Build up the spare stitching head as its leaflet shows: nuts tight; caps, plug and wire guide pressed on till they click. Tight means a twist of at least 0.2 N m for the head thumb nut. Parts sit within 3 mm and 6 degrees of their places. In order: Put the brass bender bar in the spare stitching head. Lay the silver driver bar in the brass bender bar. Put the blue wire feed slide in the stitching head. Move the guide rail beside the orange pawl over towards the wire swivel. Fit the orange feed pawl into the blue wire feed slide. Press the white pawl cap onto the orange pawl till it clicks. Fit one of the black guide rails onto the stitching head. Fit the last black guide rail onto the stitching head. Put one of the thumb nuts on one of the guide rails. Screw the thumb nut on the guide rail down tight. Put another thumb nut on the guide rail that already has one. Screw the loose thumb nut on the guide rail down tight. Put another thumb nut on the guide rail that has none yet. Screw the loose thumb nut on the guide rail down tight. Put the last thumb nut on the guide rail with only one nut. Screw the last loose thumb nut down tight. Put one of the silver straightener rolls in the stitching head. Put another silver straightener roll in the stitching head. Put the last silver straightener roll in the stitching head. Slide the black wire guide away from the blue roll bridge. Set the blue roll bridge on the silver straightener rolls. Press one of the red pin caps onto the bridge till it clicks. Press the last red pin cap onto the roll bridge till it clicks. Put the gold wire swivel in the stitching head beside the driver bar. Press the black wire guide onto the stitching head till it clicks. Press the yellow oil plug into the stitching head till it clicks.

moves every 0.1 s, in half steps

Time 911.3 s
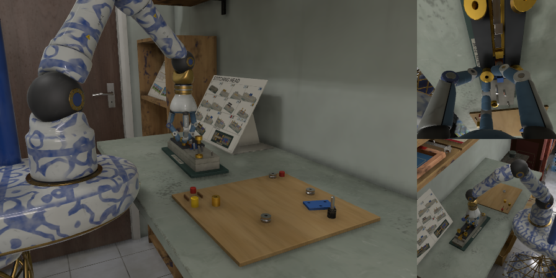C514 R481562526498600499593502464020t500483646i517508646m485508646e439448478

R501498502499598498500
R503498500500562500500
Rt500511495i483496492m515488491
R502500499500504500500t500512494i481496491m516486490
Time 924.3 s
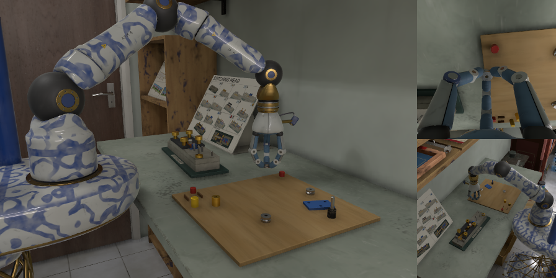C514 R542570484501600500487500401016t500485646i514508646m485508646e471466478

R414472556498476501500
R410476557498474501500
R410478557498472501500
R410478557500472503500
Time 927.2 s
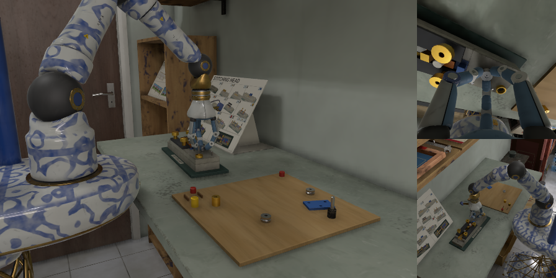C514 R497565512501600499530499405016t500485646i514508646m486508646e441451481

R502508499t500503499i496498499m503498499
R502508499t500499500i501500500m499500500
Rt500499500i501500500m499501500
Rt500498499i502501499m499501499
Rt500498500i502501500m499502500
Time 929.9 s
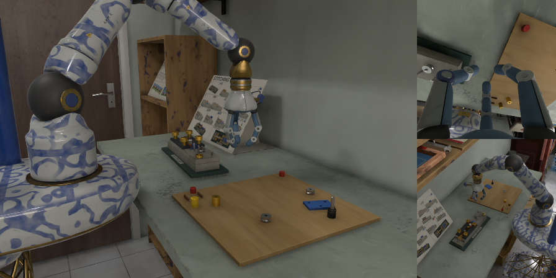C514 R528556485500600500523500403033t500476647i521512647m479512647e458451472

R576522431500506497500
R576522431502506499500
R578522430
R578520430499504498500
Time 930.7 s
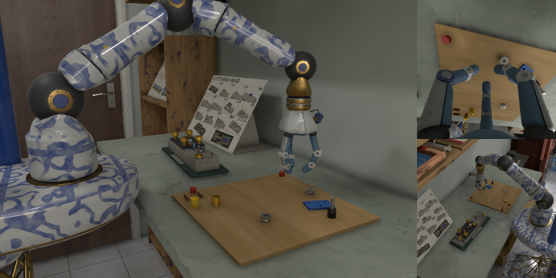C514 R560566456500600500516500401033t500476647i521512647m479512647e485469461

R543514464
R529512476499502498500
R513510488
R504508495
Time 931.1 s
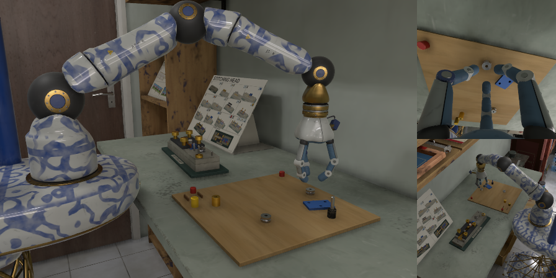C514 R567569450500600500515500401033t500476647i521512647m479512647e490475458

R502506499
R500502500
hold
hold
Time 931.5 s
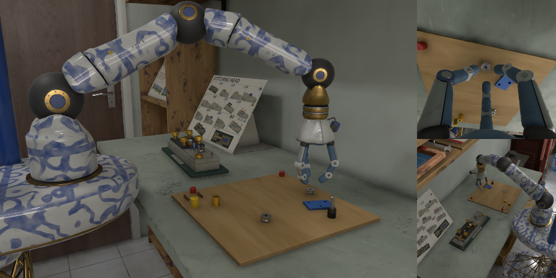C514 R567569450500600500515500401033t500476647i521512647m479512647e491476458

R500510500
R500522503
R500528503
R501528502502500499500
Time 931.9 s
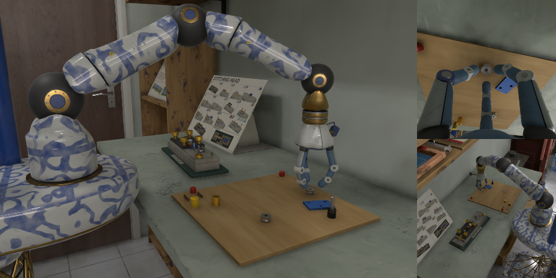C514 R567573450500600500515500401033t500476647i521512647m479512647e491477458

R500524500e505514506
R500518500t500503500i497499500m503498500
R500512500t500505500i495497500m505497500
R500506500500500500500t500505500
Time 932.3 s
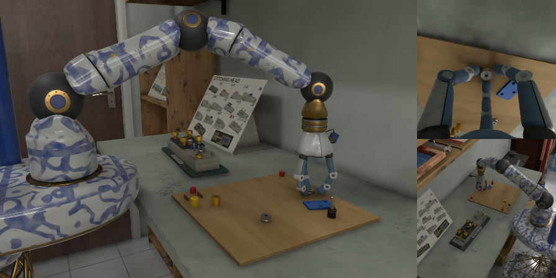C514 R567578450501600500514500401028t500478647i519511647m481511647e492480459

Rt500505500i495497500m505497500
Rt500505500i495497500m505497500
Rt500505500i495497500m505497500
Rt500501499i498499499m502499499
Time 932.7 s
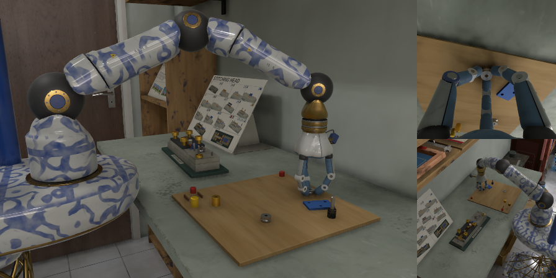C514 R567578450500600500514500401019t500483647i515509648m485509648e492480459

Rt500505497i493496496m507496496
Rt500509495i488493492m512493492
Rt500511495i486492492m514492492
hold
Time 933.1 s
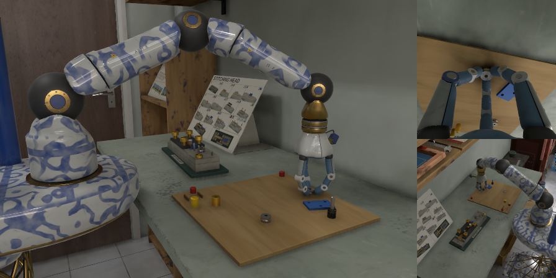C514 R567578450500600500514500401016t500483646i514507646m486508646e492480459

hold
R500490500
R497480502
R482472513500496500500
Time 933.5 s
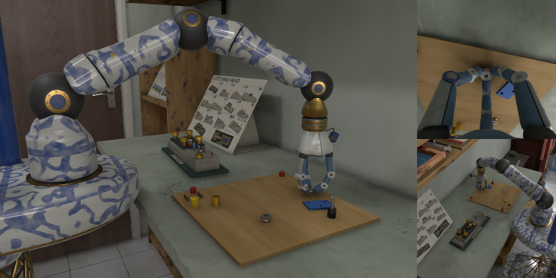C514 R566576450501600500514500401016t500483646i514507646m486508646e492479459

R464470529500492500500
R442472550500486500500
R428474563500480500500
R418478568498474501500
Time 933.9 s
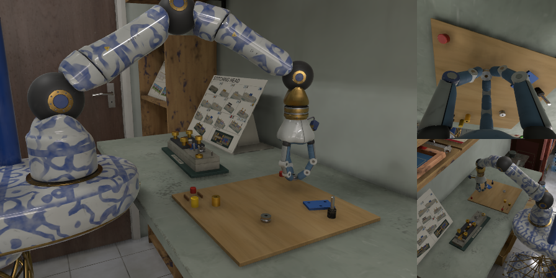C514 R556570460501600501524500403016t500483646i514507646m486508646e482468464

R415482570500472503500
R416482572500470503500
R416482572501468502500
R415482570501466502500
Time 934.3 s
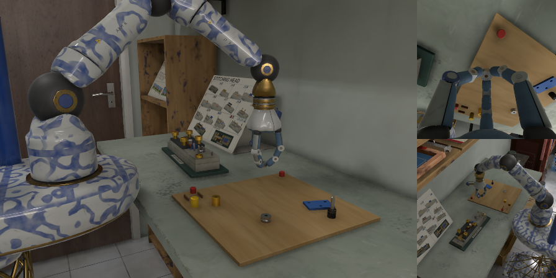C514 R538566475501600501545500411016t500483646i514507646m486508646e469457469

R417482569498466501500i486494493m512492494
R418482571498466501500
R418482571498466501500
R417482569501466502500
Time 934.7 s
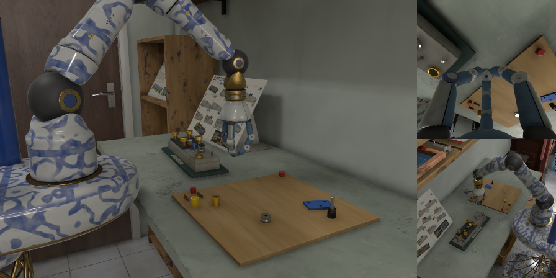C514 R520562490501600500566499425016t500484646i514508646m486508646e456450470

R417482569501468502500
R418482571500470500500
R419484569498474501500
R425486563500478503500
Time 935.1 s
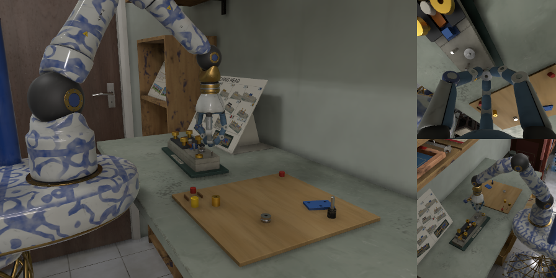C514 R502559505501600501581499441016t500484646i514508646m486508646e445446471

R434488556501482502500
R451492541500486500500
R467498527500492500500
R483504515
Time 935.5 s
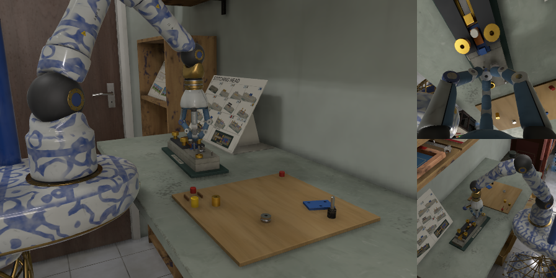C514 R491557514501600501586499450016t500484646i514508646m486508646e440444472

R495506506
R498504501
hold
hold
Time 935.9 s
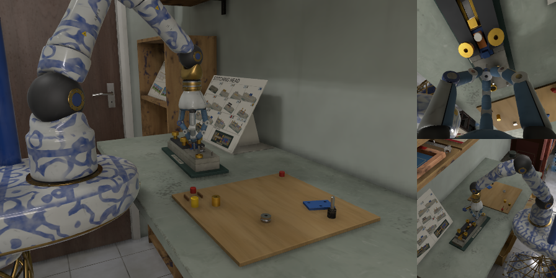C514 R490558515501600501586500450016t500484646i514508646m486508646e440445472

hold
R503504500500500503500
R504508499501500504500
R504510499
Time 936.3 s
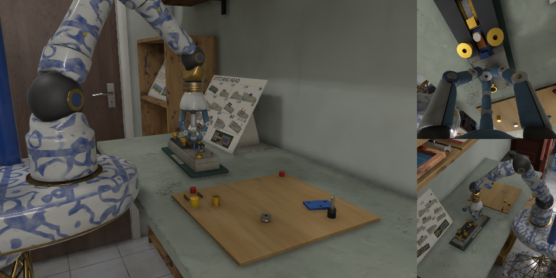C514 R491559515499600501586501450016t500484646i514508646m486508646e441445473

R502508499
R500512500
R500516500
hold
